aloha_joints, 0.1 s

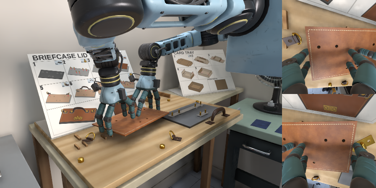R joints 82 -13 -101 70 -92 70 -17, 387 176 64, -2 14 -99, 18 -97 -14, 112, tips 19 -66 131, 19 67 131, -19 67 131, -19 -66 131. L joints 65 89 -86 124 -96 66 -45, 359 325 65, 4 -17 -99, 19 -97 17, 95, tips 19 55 131, 19 -56 131, -19 -56 131, -19 55 131. Torso joints 721. Base. Camera -135 660 314, 72 -64 -26, -67 -75 -1
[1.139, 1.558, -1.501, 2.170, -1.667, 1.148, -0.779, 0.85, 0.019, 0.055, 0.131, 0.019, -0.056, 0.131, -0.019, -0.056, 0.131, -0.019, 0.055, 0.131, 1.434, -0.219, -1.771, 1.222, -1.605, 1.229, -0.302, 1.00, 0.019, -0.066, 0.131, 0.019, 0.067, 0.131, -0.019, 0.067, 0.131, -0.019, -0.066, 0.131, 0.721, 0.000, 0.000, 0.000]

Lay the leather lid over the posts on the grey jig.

[1.147, 1.501, -1.480, 2.272, -1.713, 1.196, -0.639, 0.72, 0.019, 0.055, 0.131, 0.019, -0.046, 0.132, -0.019, -0.046, 0.132, -0.019, 0.055, 0.131, 1.480, -0.054, -1.771, 1.477, -1.621, 1.222, -0.195, 0.91, 0.019, -0.067, 0.131, 0.019, 0.058, 0.134, -0.019, 0.057, 0.135, -0.019, -0.067, 0.131, 0.721, 0.000, 0.000, 0.000]
